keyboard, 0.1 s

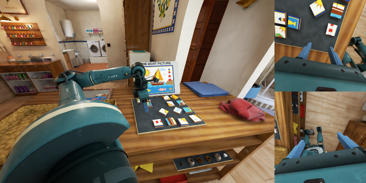R 392 44 -91, 0 100 0, 55 0 -84, 110. L 42 325 403, 18 98 4, 15 1 -99, 58. Base. Head 57 30. Camera 442, 0 50 87, 100 0 0

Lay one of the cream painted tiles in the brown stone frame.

L> d19 f12 s8 l1
